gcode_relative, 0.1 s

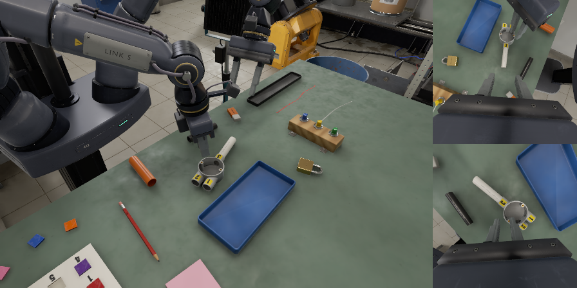R 531 38 72, 8 10 -99, 79 -61 0, 22. L 531 210 152, 8 -48 -87, -98 -18 1, 45. Camera 831 -334 521, -42 60 -68, 82 58 0

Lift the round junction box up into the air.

T1 G91 G1 X0.5 Y0.0 Z-0.6 A0.1 B0.2 C0.2 S21.6
T2 G91 G1 X-0.4 Y0.7 Z-0.5
